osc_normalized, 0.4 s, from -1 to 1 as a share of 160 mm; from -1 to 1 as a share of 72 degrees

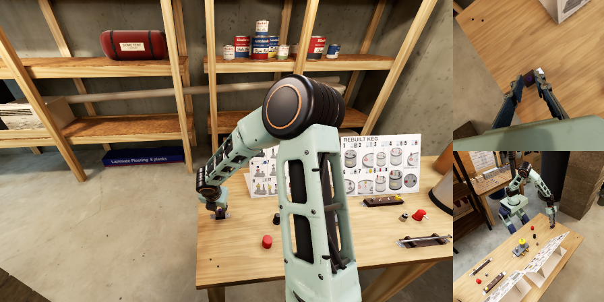R 518 117 64, 37 -13 -92, -33 -94 0, 29. Base. Camera 9 128 697, 83 -7 -56, -8 -100 0

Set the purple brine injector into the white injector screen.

[0.001, -0.002, -0.036, 0.000, 0.000, 0.000, 0.58, 0.000, 0.000, 0.000]
